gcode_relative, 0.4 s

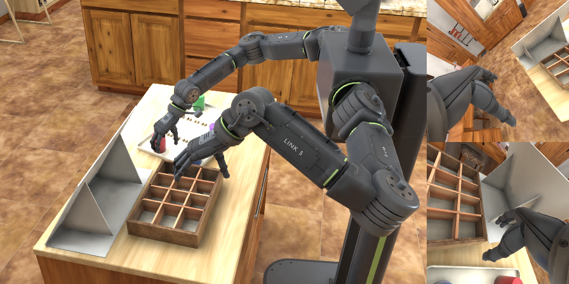R 602 -122 879, 1 1 -100, 74 67 1, 64, tips 12 0 105, 20 77 106, 5 78 105, -8 34 55, -18 33 50. L 422 401 1192, 0 0 -100, -100 0 0, 81, tips 13 10 103, 18 -89 104, 3 -90 105, -11 -90 102, -24 -88 86. Base. Camera 341 1166 1809, 6 -82 -57, -100 -9 1

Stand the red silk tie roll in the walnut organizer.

T1 G91 G1 X33.5 Y-79.3 Z-0.4 A0.2 B0.2 C-17.8 S63.7
